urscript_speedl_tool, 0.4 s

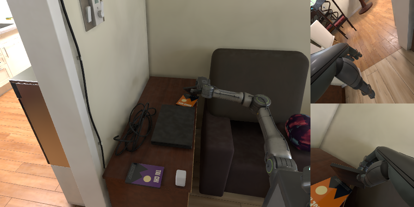R 304 816 1429, -6 76 64, 10 -64 77, 8, tips 18 44 148, 28 69 149, 7 70 149, -12 51 66, -26 49 60. L -160 1084 282, 0 100 0, 98 0 -20, 114, tips 18 13 147, 25 -124 148, 5 -125 149, -15 -125 145, -33 -123 122. Camera 1719, -2 56 83, 100 3 0

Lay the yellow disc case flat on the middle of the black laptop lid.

speedl(in_tool([0.004, 0.024, -0.030, 0.00, 0.00, 0.00]), a=5) # right
rq_move(255) # right
set_thumb([0.000, 0.000, 0.000]) # right
set_index([0.000, 0.000, 0.000]) # right
set_middle([0.000, 0.000, 0.000]) # right
set_ring([0.000, 0.000, 0.000]) # right
set_little([0.000, 0.000, 0.000]) # right
speedl(in_tool([0.000, 0.000, -0.038, 0.00, 0.00, 0.00]), a=5) # left
rq_move(0) # left
set_thumb([0.000, 0.000, 0.000]) # left
set_index([0.000, 0.000, 0.000]) # left
set_middle([0.000, 0.000, 0.000]) # left
set_ring([0.000, 0.000, 0.000]) # left
set_little([0.000, 0.000, 0.000]) # left
